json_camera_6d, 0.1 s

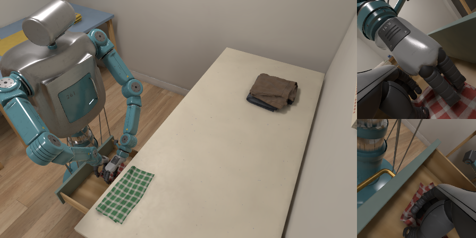R -411 287 1366, -17 86 49, 49 -36 80, 30, tips 15 23 124, 22 68 125, 4 68 125. L -352 312 1343, -17 86 49, 48 -36 80, 28, tips 15 -26 124, 21 -70 125, 5 -68 125. Base. Camera 1852, 0 -71 -71
{"right": {"position": [-0.411, 0.287, 1.366], "rotation": [-0.857, -0.370, 0.358, 0.487, -0.357, 0.798], "gripper": 0.030, "thumb": [0.015, 0.023, 0.124], "index": [0.022, 0.068, 0.125], "middle": [0.004, 0.068, 0.125]}, "left": {"position": [-0.352, 0.312, 1.343], "rotation": [-0.861, -0.367, 0.352, 0.481, -0.362, 0.799], "gripper": 0.028, "thumb": [0.015, -0.026, 0.124], "index": [0.021, -0.070, 0.125], "middle": [0.005, -0.068, 0.125]}, "base": [0.000, 0.000, 0.000]}

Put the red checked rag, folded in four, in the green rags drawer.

{"right": {"position": [-0.410, 0.287, 1.366], "rotation": [-0.857, -0.369, 0.359, 0.487, -0.356, 0.798], "gripper": 0.034, "thumb": [0.015, 0.023, 0.125], "index": [0.022, 0.072, 0.125], "middle": [0.004, 0.071, 0.125]}, "left": {"position": [-0.352, 0.312, 1.344], "rotation": [-0.861, -0.368, 0.352, 0.482, -0.362, 0.798], "gripper": 0.033, "thumb": [0.015, -0.022, 0.124], "index": [0.021, -0.070, 0.125], "middle": [0.004, -0.071, 0.126]}, "base": [0.000, 0.000, 0.000]}
